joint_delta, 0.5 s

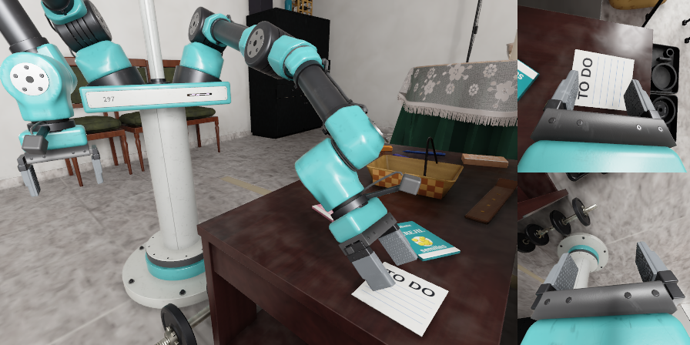R joints 8 58 122 -96 20 78, 546 -220 650, -1 0 -100, 18 -98 0, 94. L joints 11 96 26 105 -20 65, 894 262 538, 67 24 -70, 33 -94 -1, 74. Camera 1142 -54 822, -88 35 -32, 38 92 -4

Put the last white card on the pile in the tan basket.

L510548419564503424500
